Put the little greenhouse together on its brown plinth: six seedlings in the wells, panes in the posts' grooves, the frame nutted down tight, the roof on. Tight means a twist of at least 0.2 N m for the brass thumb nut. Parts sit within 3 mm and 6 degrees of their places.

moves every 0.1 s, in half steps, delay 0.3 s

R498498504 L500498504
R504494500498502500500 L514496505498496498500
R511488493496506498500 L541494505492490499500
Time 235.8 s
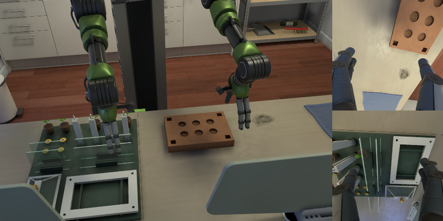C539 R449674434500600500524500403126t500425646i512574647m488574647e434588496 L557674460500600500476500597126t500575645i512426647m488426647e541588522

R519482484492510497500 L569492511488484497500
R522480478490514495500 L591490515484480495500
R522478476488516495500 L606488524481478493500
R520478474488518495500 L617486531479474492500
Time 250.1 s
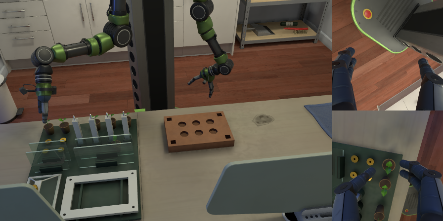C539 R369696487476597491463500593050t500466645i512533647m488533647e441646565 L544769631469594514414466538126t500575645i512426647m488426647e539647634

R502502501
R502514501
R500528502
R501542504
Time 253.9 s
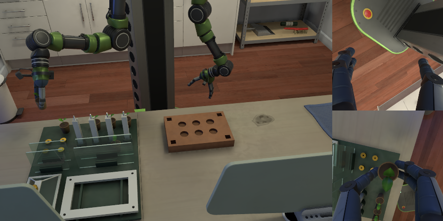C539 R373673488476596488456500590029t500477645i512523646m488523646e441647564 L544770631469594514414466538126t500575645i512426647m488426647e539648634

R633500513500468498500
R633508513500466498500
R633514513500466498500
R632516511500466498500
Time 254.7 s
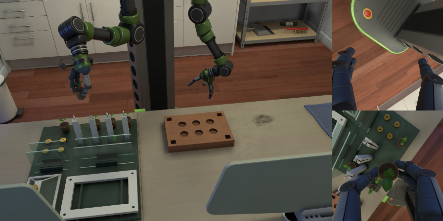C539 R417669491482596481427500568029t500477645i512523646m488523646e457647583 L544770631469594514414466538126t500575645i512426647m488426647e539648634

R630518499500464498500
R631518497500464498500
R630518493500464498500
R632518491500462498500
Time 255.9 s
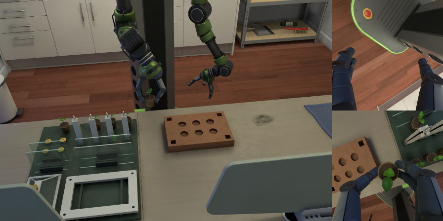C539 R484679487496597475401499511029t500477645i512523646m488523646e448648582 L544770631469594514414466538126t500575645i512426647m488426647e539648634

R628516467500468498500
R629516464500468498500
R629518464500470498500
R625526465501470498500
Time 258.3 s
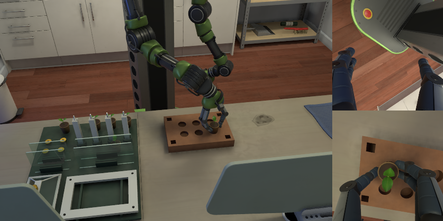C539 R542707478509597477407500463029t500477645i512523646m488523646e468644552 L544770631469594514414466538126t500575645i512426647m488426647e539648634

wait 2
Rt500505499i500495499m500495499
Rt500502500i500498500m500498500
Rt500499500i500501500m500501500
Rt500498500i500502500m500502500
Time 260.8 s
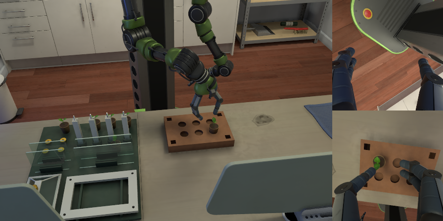C539 R529687479508597476404501471050t500466645i512533647m488533647e461646558 L544770631469594514414466538126t500575645i512426647m488426647e539648634

R365486512500532500500
R363490513499534502500
R363492513499534502500
R363494513499536502500
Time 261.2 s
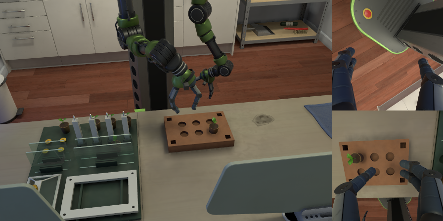C539 R507682480504597475401501489050t500466645i512533647m488533647e453648569 L544770631469594514414466538126t500575645i512426647m488426647e539648634

R365494512500536502500
R365494512500538502500
R365494510500538502500
R363494511499538502500
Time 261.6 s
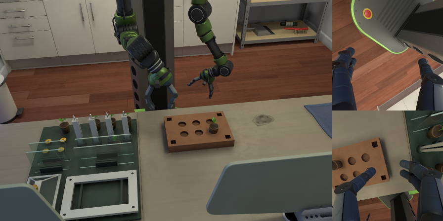C539 R483681482498597475400501509050t500466645i512533647m488533647e450648580 L544770631469594514414466538126t500575645i512426647m488426647e539648634

R363494511499538502500
R363494513500538502500
R365494510500538502500
R365494510500536502500
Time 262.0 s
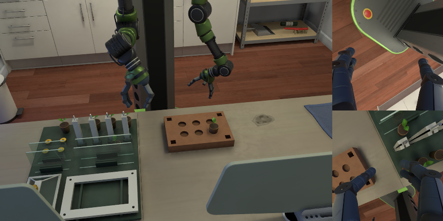C539 R460680484493597476405501531050t500466645i512533647m488533647e452647586 L544770631469594514414466538126t500575645i512426647m488426647e539648634

R365496510499536502500
R363494511499536502500
R363496511500536502500
R363496511500534502500
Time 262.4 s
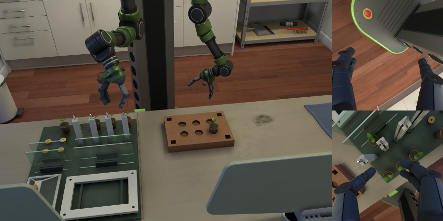C539 R437679486488597478414501551050t500466645i512533647m488533647e455647586 L544770631469594514414466538126t500575645i512426647m488426647e539648634

R363502511500532502500
R362508509500532502500
R365522510500530502500
R370536509500528502500
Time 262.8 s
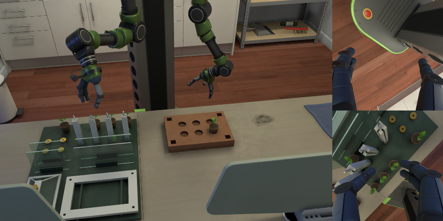C539 R414678488484597481426501567050t500466645i512533647m488533647e455648580 L544770631469594514414466538126t500575645i512426647m488426647e539648634

R391558508500522502500
R417574506500516502500
R450578504
R474570502
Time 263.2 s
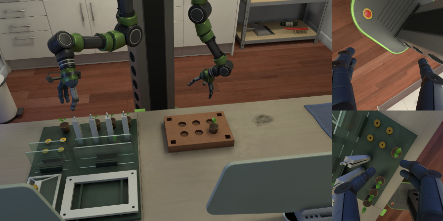C539 R392684489481597484437501578050t500466645i512533647m488533647e450648573 L544770631469594514414466538126t500575645i512426647m488426647e539648634

R490546502
hold
hold
hold
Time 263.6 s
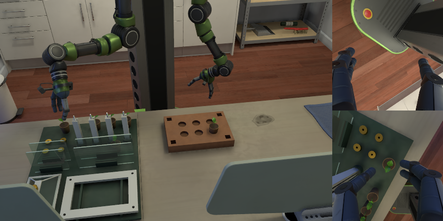C539 R386696489480597485440500580050t500466645i512533647m488533647e449648571 L544770631469594514414466538126t500575645i512426647m488426647e539648634

hold
R500514502
R500528502
R500544502
R498550500
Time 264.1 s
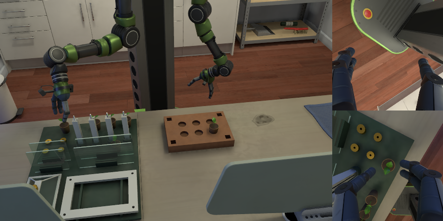C539 R385697490479597485440500580050t500466645i512533647m488533647e449648571 L544770631469594514414466538126t500575645i512426647m488426647e539648634

R500552502
R500550502
R500542502
R500532502
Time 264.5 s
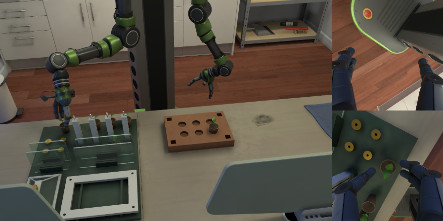C539 R385705490480597485440500580050t500466645i512533647m488533647e449648571 L544770631469594514414466538126t500575645i512426647m488426647e539648634

R500518500
R500510502
hold
hold
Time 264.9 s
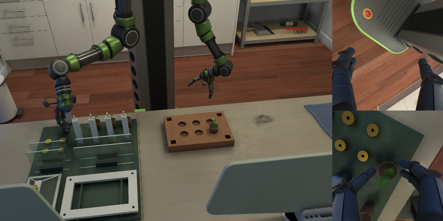C539 R385712490480597485440500580050t500466645i512533647m488533647e449648571 L544770631469594514414466538126t500575645i512426647m488426647e539648634

hold
Rt500504500i500496500m500496500
Rt500512500i500488500m500488500
Ri500488500m500488500
Rt500502500i500499500m500499500
Rt500504499i500496499m500496499
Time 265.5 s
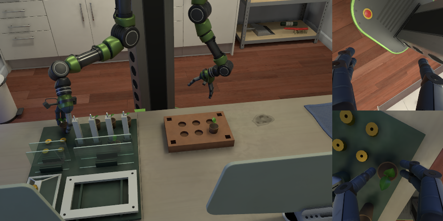C539 R385712490480597485440500580047t500468645i512531647m488532647e449648571 L544770631469594514414466538126t500575645i512426647m488426647e539648634

Rt500507498i500494498m500495498
Rt500510497i500492498m500492498
Rt500508498
hold
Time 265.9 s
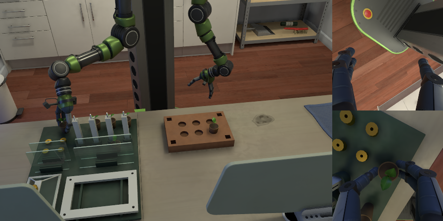C539 R385712490480597485440500580032t500476645i512524647m488525647e449648571 L544770631469594514414466538126t500575645i512426647m488426647e539648634

Ri500493498
hold
hold
R500476502
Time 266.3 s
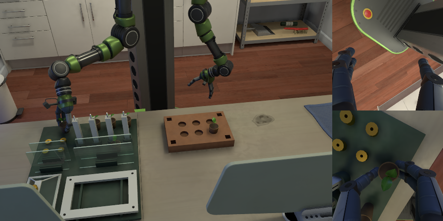C539 R385712490480597485440500580029t500477645i512523646m488524646e449648571 L544770631469594514414466538126t500575645i512426647m488426647e539648634

R500450502
R500418502
R500396502
R500378500
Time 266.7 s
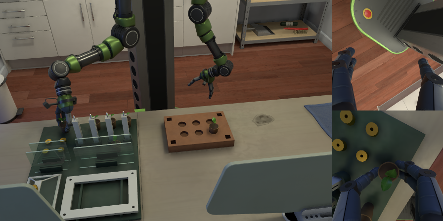C539 R385710490479597485440500580029t500477645i512523646m488523646e449648571 L544770631469594514414466538126t500575645i512426647m488426647e539648634

R502368500500498500500
R510364500500490500500
R525370500500482500500
R559392498500474500500
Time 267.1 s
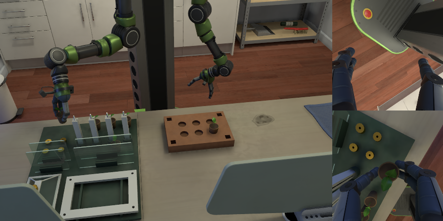C539 R385693490479597484440500580029t500477645i512523646m488523646e449648571 L544770631469594514414466538126t500575645i512426647m488426647e539648634

R591420494500468500500
R619454492500462500500
R632480491500460500500
R637500489502458500500
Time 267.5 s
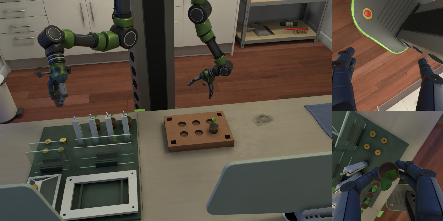C539 R391672489481596482432500573029t500477645i512523646m488523646e448648570 L544770631469594514414466538126t500575645i512426647m488426647e539648634

R637512489501458498500
R637520489500456498500
R637524489500456498500
R637526487500454498500
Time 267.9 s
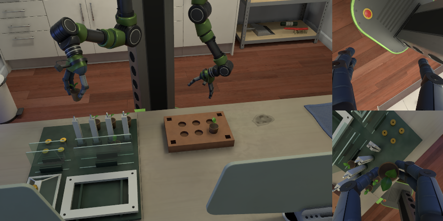C539 R414668487485596479417499556029t500477645i512523646m488523646e452648575 L544770631469594514414466538126t500575645i512426647m488426647e539648634

R637528489500454498500
R637530489500454498500
R637530489500454498500
R637530487500452498500
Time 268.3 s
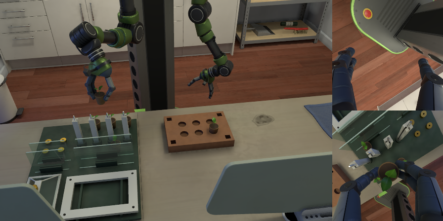C539 R437672485491597476405499532029t500477645i512523646m488523646e453648580 L544770631469594514414466538126t500575645i512426647m488426647e539648634

R635530488500452498500
R635532488500452498500
R637532487500454498500
R637534487501456498500
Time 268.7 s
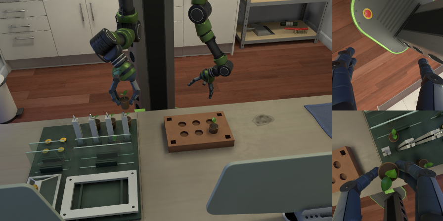C539 R460677483497597474400499506029t500477645i512523646m488523646e451648580 L544770631469594514414466538126t500575645i512426647m488426647e539648634

R637534487501456498500
R635534488500456498500
R635534488500458498500
R635534488500460498500
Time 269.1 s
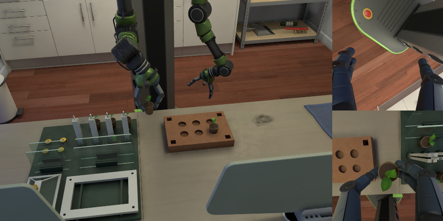C539 R484682480504597475402499479029t500477645i512523646m488523646e451648572 L544770631469594514414466538126t500575645i512426647m488426647e539648634

R635534488500462498500
R627540490500464498500
R613546491500468498500
R581554495500478498500
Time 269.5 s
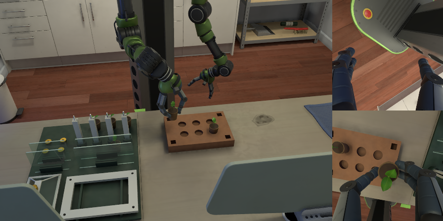C539 R507688478510597477410499456029t500477645i512523646m488523646e456647561 L544770631469594514414466538126t500575645i512426647m488426647e539648634

R551554498500488498500
R523540501
R508520500500498498500
hold
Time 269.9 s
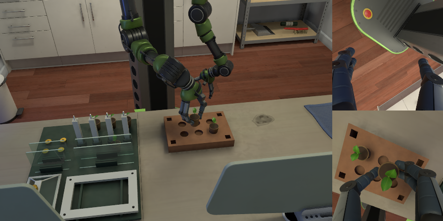C539 R524696476514597479419499442029t500477645i512523646m488523646e462645554 L544770631469594514414466538126t500575645i512426647m488426647e539648634

hold
hold
R500508502
R502516501
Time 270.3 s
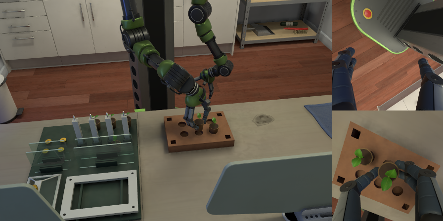C539 R526700476515597479419499441029t500477645i512523646m488523646e462645553 L544770631469594514414466538126t500575645i512426647m488426647e539648634

R503526503502500500500
R502530501
R500530502
R499526502
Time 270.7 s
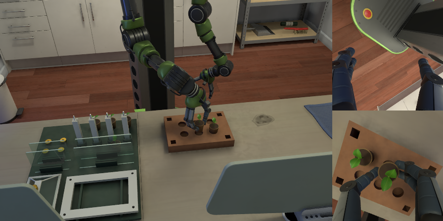C539 R527703476515597479419500441029t500477645i512523646m488523646e462645553 L544770631469594514414466538126t500575645i512426647m488426647e539648634

R499516502
hold
hold
hold
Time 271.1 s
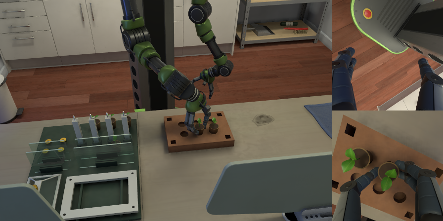C539 R527708476515597480419500441029t500477645i512523646m488523646e463645552 L544770631469594514414466538126t500575645i512426647m488426647e539648634

hold
Rt500505499i500495499m500495499
Rt500502500i500498500m500498500
Rt500499500i500501500m500501500
Rt500498500i500502500m500502500
Rt500497500i500503500m500504500
Rt500496500i500504500m500504500
Rt500492500i500508500m500507500
Rm500507500
Rt500494500
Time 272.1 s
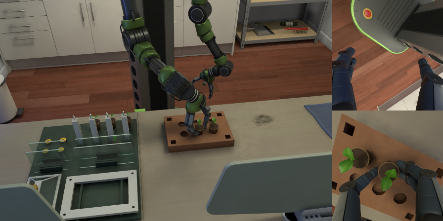C539 R527708476515597480419500441035t500474645i512526647m488526646e463645552 L544770631469594514414466538126t500575645i512426647m488426647e539648634

Ri500502500
Rm500501500
hold
R500496500
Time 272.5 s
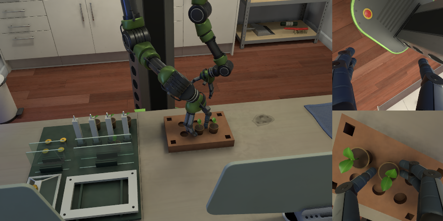C539 R527708476515597480419500441049t500467645i512533647m488533646e463645552 L544770631469594514414466538126t500575645i512426647m488426647e539648634

R500480502
R500458502
R499432502
R498412500
R498404500
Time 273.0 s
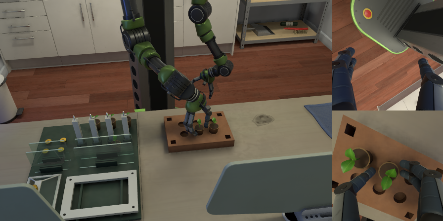C539 R527705476515597480419500441050t500466645i512533647m488533646e463645552 L544770631469594514414466538126t500575645i512426647m488426647e539648634

R500412500
R500440502
R500468502500500502500
hold
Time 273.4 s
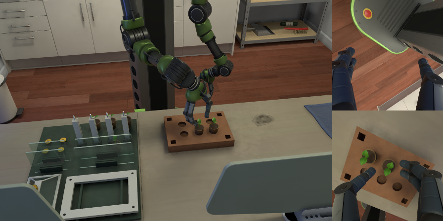C539 R527690476515597480419500441050t500466645i512533647m488533646e463645552 L544770631469594514414466538126t500575645i512426647m488426647e539648634

hold
hold
B500501500
B501506500
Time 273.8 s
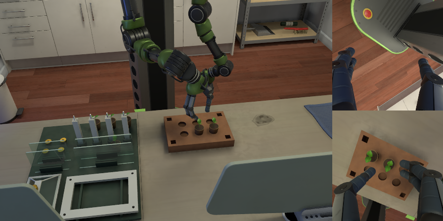C539 R527686476514597480419500441050t500466645i512533647m488533646e463645552 L544770631469594514414466538126t500575645i512426647m488426647e539648634

B503515500
B505527500
B507538500
B508547500
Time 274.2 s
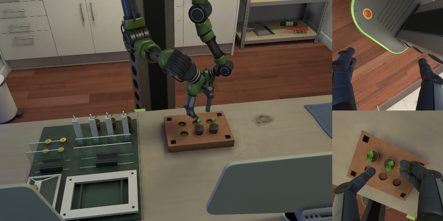C539 R529686477515597480419500441050t500466645i512533647m488533646e466645553 L546769632469594514414466538126t500575645i512426647m488426647e541648635

B510554501
B511559501
B511562500
B511564500
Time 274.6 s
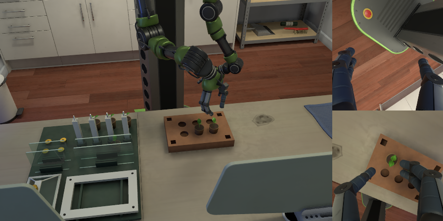C539 R549686485514597480420500441050t500466645i512533647m488533646e485645560 L565770639469594514414466538126t500575645i512426647m488426647e560648642

B512563500
B511561500
R498500500 B510556500
B509550501
